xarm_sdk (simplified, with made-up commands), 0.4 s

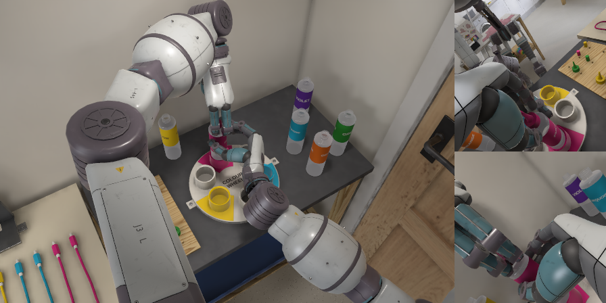R 771 124 936, 73 66 -20, 67 -74 -1, 39, tips 21 28 153, 34 88 154, 9 88 154. L 780 133 991, -1 0 -100, 100 9 -1, 35, tips 21 -30 153, 34 -86 155, 9 -85 155. Base. Camera 129 215 1757, 58 -10 -81, -18 -98 -1
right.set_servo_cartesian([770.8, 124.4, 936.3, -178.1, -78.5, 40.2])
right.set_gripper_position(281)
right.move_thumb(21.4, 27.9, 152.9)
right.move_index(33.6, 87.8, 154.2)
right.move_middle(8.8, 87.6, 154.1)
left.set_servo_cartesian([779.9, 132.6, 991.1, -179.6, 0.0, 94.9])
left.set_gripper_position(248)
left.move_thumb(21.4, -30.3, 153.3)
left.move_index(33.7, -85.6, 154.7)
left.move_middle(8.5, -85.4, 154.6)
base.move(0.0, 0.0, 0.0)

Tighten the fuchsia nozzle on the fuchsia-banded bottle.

right.set_servo_cartesian([770.8, 124.5, 936.1, -177.9, -78.5, 40.1])
right.set_gripper_position(174)
right.move_thumb(23.6, 53.8, 146.0)
right.move_index(32.3, 74.9, 151.2)
right.move_middle(8.2, 75.7, 150.3)
left.set_servo_cartesian([779.7, 133.6, 991.2, -179.6, 0.0, 105.9])
left.set_gripper_position(244)
left.move_thumb(21.4, -30.9, 153.3)
left.move_index(33.9, -85.2, 154.7)
left.move_middle(8.5, -85.5, 154.7)
base.move(0.0, -0.1, 0.0)
